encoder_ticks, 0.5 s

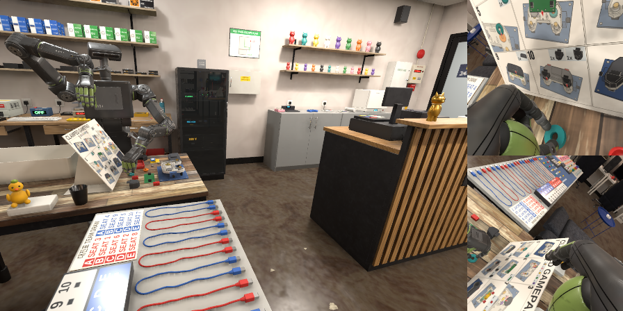R joints 142 24 -114 116 95 -69 87, 424 -45 1106, 0 0 -100, 100 0 0, 96, tips 15 -12 123, 21 106 124, 4 106 125, -13 107 122, -28 104 102. L joints 44 24 -45 77 60 -64 -20, 554 96 764, -6 -3 -100, -63 77 1, 6, tips 15 -31 123, 16 -60 124, 7 -45 64, -10 -43 56, -22 -42 51. Torso joints 380. Base. Camera 1747 137 1244, -86 40 -32, 41 91 4
3666,2323,754,3363,3135,1267,3043,96,15,-12,123,21,106,124,4,106,125,-13,107,122,-28,104,102,2549,2325,1540,2925,2729,1316,1825,6,15,-31,123,16,-60,124,7,-45,64,-10,-43,56,-22,-42,51,380,0,0,2048

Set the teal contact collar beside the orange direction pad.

3666,2323,754,3363,3134,1267,3043,96,15,-12,123,21,106,124,4,106,125,-13,107,122,-28,104,102,2545,2324,1540,2919,2729,1324,1819,16,15,-23,124,16,-69,125,7,-44,70,-10,-42,61,-21,-39,57,380,0,0,2048
